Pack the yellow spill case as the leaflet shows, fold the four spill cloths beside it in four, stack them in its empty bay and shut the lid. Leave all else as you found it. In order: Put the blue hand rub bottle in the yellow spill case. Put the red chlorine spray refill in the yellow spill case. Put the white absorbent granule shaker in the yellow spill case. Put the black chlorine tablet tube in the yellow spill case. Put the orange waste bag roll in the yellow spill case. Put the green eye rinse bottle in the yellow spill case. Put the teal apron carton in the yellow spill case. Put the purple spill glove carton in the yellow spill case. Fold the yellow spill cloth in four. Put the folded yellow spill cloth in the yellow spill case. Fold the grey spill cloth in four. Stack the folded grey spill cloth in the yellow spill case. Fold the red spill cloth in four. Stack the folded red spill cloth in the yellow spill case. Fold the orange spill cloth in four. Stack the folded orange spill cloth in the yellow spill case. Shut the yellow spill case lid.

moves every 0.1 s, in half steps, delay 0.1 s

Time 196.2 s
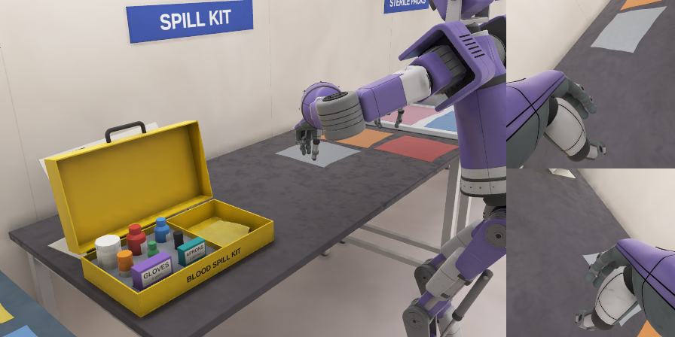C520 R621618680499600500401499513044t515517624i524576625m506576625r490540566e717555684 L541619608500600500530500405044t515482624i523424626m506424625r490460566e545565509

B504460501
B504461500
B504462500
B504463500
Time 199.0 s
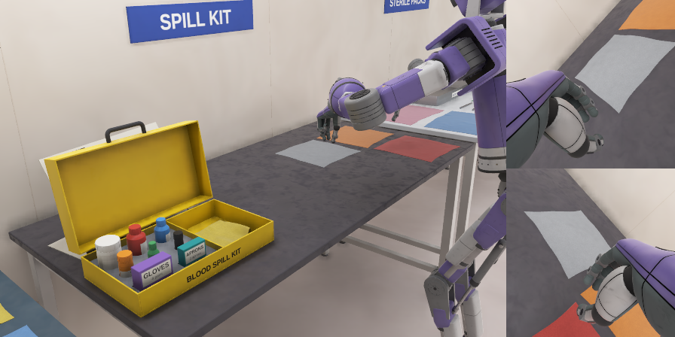C520 R631625728499600500405499531032t515525624i524571625m506571625r490540565e730565732 L563626667500600500543500410030t515474624i523430625m506429625r490460565e572576567

R412532535503526501500e410536505 L471532584503482501500
R414532534503526501500 L470530583503482501500
R414532534503526501500 L469532585501482502500t500501500e508520591
R415532536501526502500 L469534585501484502500
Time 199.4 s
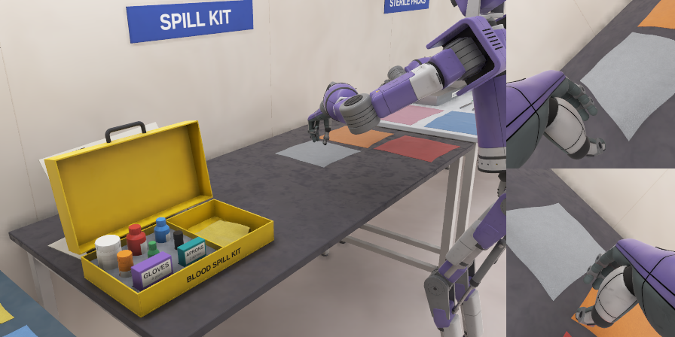C520 R613632735499600500413499549036t515522624i524572626m506572625r490540566e711573733 L557633684500600501554500416036t515478624i523428625m506427625r490460566e573584585

R413532537501524502500 L469530585501484502500
R417530535501524502500 L471530580501484502500
R426530531503522501500 L474528572501484502500
R436528528503520501500e423510472 L478528561503486501500
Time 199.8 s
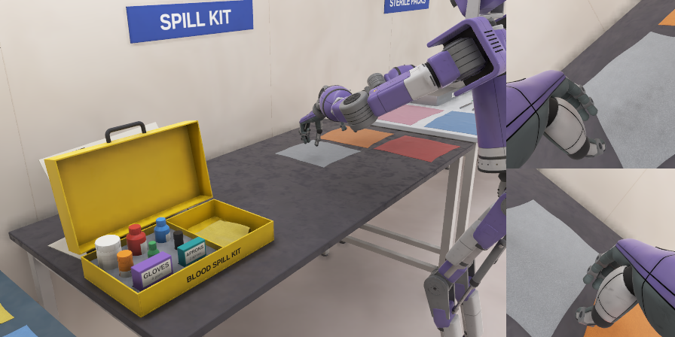C520 R595639742499600500423499563036t515522624i524572626m506572625r490540566e692580729 L551639702500600500563500423036t515479624i523428625m506427625r490460566e576586605

R449528522503516501500 L480526547504490503500
R462528518503510501500 L485528534501494502500
R476528514501506502500 L488528521501496502500
R482526513500504500500 L491526518
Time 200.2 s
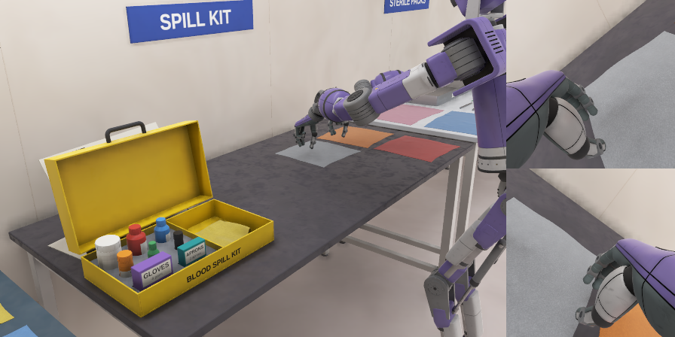C520 R585645746499600501429498571036t515522624i524572626m506572625r490540566e678582724 L548645711499600501568501427036t515479624i523428625m506427625r490460566e582587619

R485528509 L491530513
R488530508501502502500 L492530511
R492532506 L493530508500498500500
R494530505 L494528507
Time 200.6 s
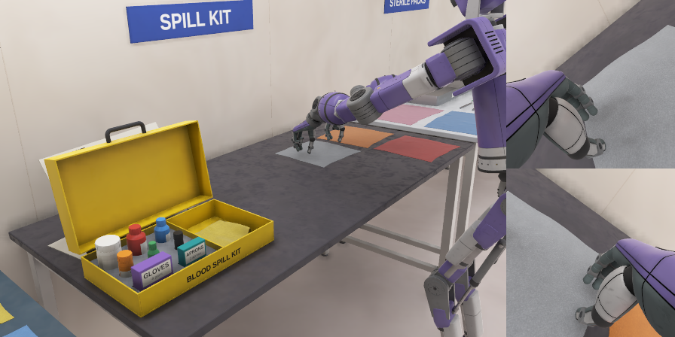C520 R582651748499600501431498572036t515522624i524572626m506572625r490540566e673584720 L546651713499600501569502428036t515479624i523428625m506427625r490460566e586587625

R494524505 L495524504
R495518504 L497518504
R499510503 L496510502
R501504502
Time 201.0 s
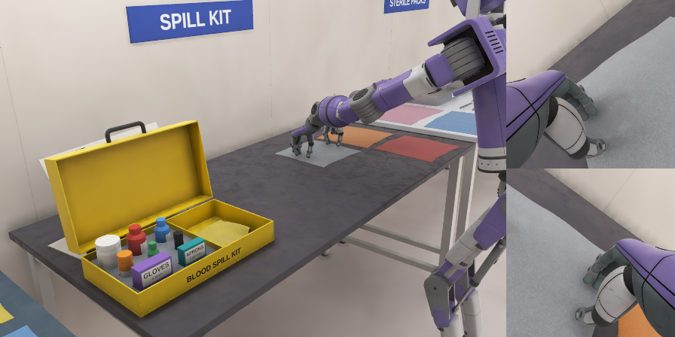C520 R581656749498600501431498572036t515522624i524572626m506572625r490540566e670586717 L545656714499600501569502428036t515479624i523428625m506427625r490460566e589588629

hold
hold
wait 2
R500502500 L500502500
R500504500 L500504500
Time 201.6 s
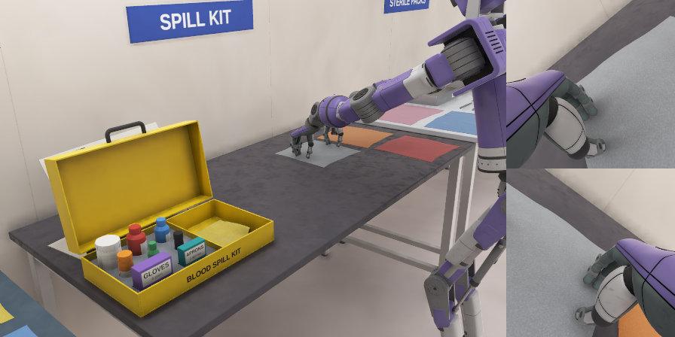C520 R581656749498600501431498572036t515522624i524572626m506572625r490540566e670586717 L545656715499600501569502428036t515479624i523428625m506427625r490460566e589588629

R500506500 L502506499
R500506500 L500506500
R500508500 L500508500
R500508500 L500508500
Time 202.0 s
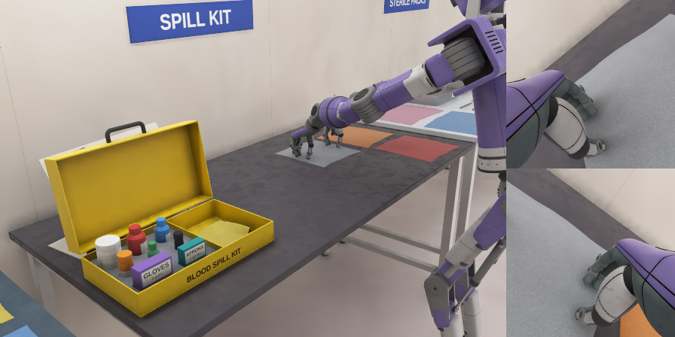C520 R581657749498600501431498572036t515521624i524572626m506572625r490540566e669586716 L545657715499600501569502428036t515479624i523428625m506427625r490460566e590588630

R502510499t500503500i500498500m500499500 L500508500t500499500m500501500
Rt501508499i499496499m500497499r500500499 L500510500t501491499i500503500m500505499r500500499
Rt501502500i500498500m500499500r500500501 Lt501482496i499508499m500509497r500500497
R501508502m500499500r500500501 Lt502478494i499510498m499510497
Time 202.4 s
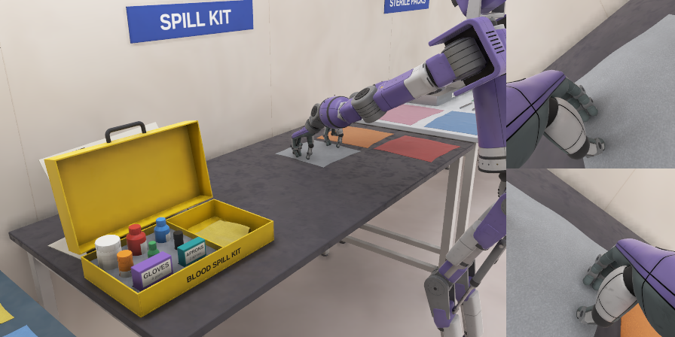C520 R581657749498600501431498572031t515525624i524569625m506571625r490540566e669586716 L545657715499600501569502428030t515475624i523429625m506430625r490460565e590588631

Rt500499500m500501500 Lt502479494i499511498m499510497r500500497
Rt501506499i499497499m500497499r500500499 Lt499512503i501497501m500496502r500500503
Rt500501500i500498499m500498500 Li502493502
R498500501500500500500t501504500i500497500 L500500500500500500500t498518505i502491503r500500503
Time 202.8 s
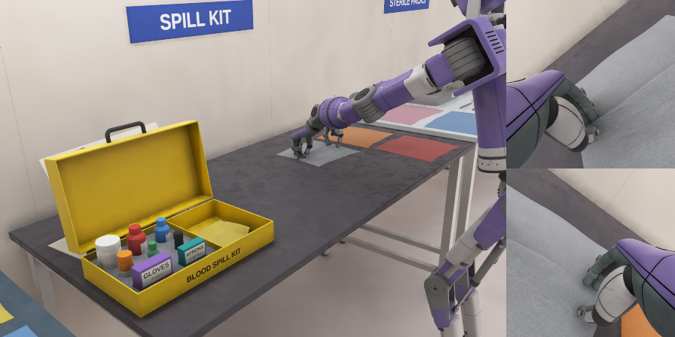C520 R581657749498600501431498572028t515526624i523568625m506569624r490540566e669587716 L545658715499600502569502428012t516464622i523438624m506436623r490460565e590588631

R498500501t501511498i499494499m500496499r500500498 L498502501t499510502i501493502m500496501
Rt502519495i499490498m500491497r500500497 Lt500508502m500498501
Rt501518494i499490497m500491497r500500497 Lm500500501
Ri499492498m500493498r500500497 Li500499500m500501500
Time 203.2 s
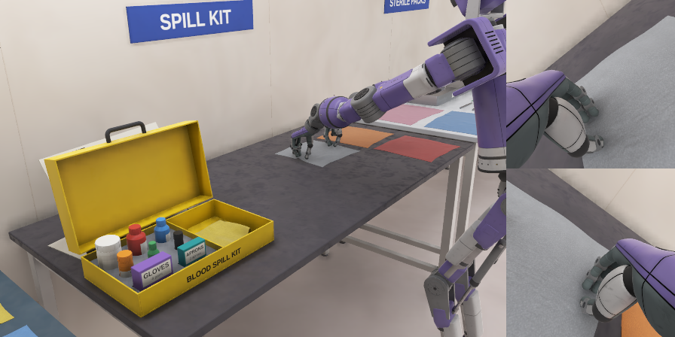C520 R581657749498600501431498572006t516540621i523560623m506563623r490540563e669587716 L544657715499600502569502428030t515474624i524429626m506431625r490460566e590588631

Rt498482505i501510502m500507503r500500503 Li500502500
Ri501512503 Li499503499
hold
hold
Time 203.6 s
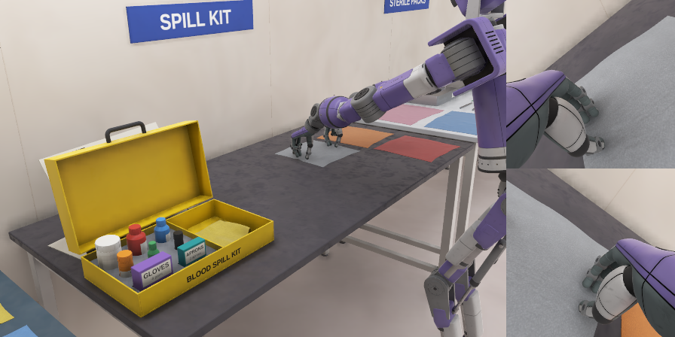C520 R581657749498600501431498572023t515529624i523567625m506567625r490540565e669587716 L544657715499600502569502428029t515476625i524431626m506432625r490460566e590588631

hold
Lt500502500
R500502500t501496500i500502500m500503500 Li500501500
R500504500t501495500 L501508497
R500506500m500502500 Lt501501500
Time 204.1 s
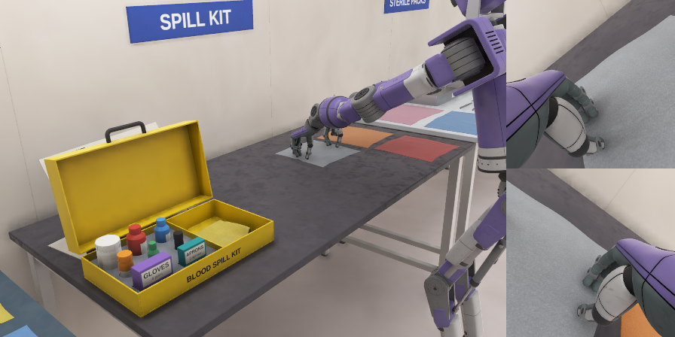C520 R581657749498600501431498572028t515526624i523569625m506569625r490540566e669586716 L544657715499600502569502428029t515476625i523432625m506432625r490460566e590588631

R500506500
R500508500t500497501
L500510500
Rt500497501 Lt501501500
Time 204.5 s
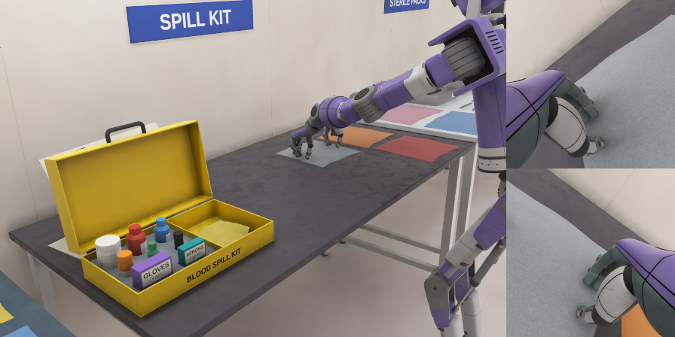C520 R581657749498600501431498572032t515524624i523570625m506570625r490540566e669586716 L545657715499600502569502428028t515475624i523433625m506432625r490460566e590588631

hold
Rt500496501 Lt501498500i500501500m500501500
L500508500t501493499i500503499m500503499r500499498
Rt500501500i500499500m500499500 Lt501489498i500505499m500505498r500500497
Rt501509498i500495499m500495499r500500499 L499506498r500500497
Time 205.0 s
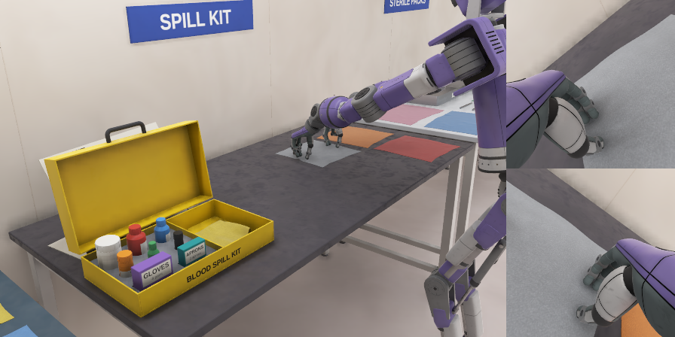C520 R581657749498600501431498572032t515524624i523570625m506570625r490540566e669586716 L545658715499600502569502428025t515474624i523434625m506433625r490460566e591587631

Rt502518496i499491498m500492498r500500497 L499506498t501489497i499505499m500505499r500500497
Rt503527491i499487496m500488495 Lt501490497i499505499m500505499r500500497
Rt502521492i499489497m500489496r500500497 L500506500t500495499m500503500r500500497
Rt501508497i499494499m500495499r500500497 Lt500501501i500501500r500500497
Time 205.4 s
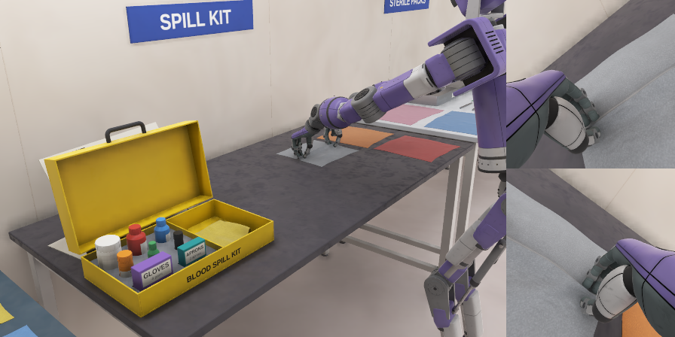C520 R581658749498600501431498572005t516541620i523561623m506562623r490540563e669587716 L545658715499600502569502428006t516461621i523440624m506440623r490460561e590588631

R500504500t500498502i500498501m500500502 L501508497t499504502i501499501m500499501r500499497
R500506500t499495503i500500501m500501502r500501497 Lt499505502
Rt499494503 Lm500499501r500498499
R500508500t499495502r500501497 Lt500504501m500499501r500499501
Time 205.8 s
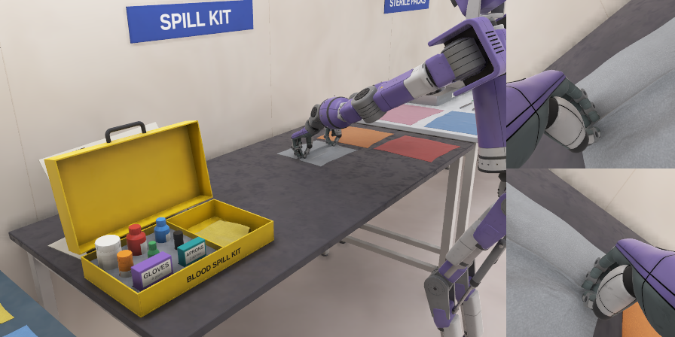C520 R581658749498600501431498572000t516543620i523558623m506559623r490541560e669587715 L544658715499600502569503428007t516462622i523441624m506440623r490459558e591588631

Rt499496502i501501501m500501501r500501499 L502510499t500505501i500498501r500500503
R502510499t500495502i501502502m500502502r500501500 Lt500505502m500498501r500501504
Rt500495502r500500502
R502508499t500493502i501504501m500503501r500499504 Lt500505502i501497501m500498501r500501503
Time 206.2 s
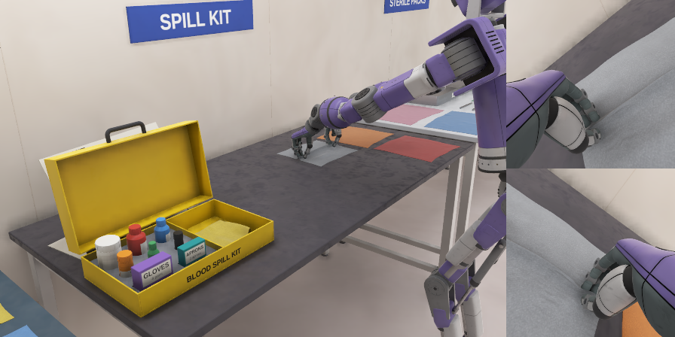C520 R581658749498600501431498572003t516540622i523557624m506559624r490542558e669587715 L545658715499600502569503428009t515464622i523441624m506440624r490458560e591588631

Rt499491502i501506501m500505501r500498506 L499510498t500506501i501496501m500497501r500501504
Rt499491502i501507501m500505501r500499506 Lr500501504
Rt499490502i500506501m500504501 L501508497t500507502m500497501
Rt500490502i500505501m500503501r500500502 Lt500507502i500496501
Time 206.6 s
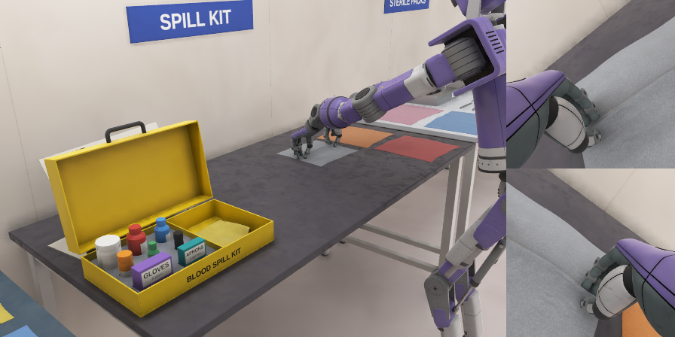C520 R581658749498600501431498572011t515536623i524561625m506562625r490540564e669587715 L545658715499600502569502428012t515466623i524439625m506438624r490460565e591588631

R503508501t500493502i500501501m500501501 Lt500502501i500499501m500499501
R503508501t500495501i500501500 Lt501494499i499504499m500504499r500500498
Rt500503499i500498499m500498499r500500499 Lt501488497i499507498m500507498r500500497
Rt501509498i500495498m500496498r500500497 Lt502487496i499507498m500507498r500500497
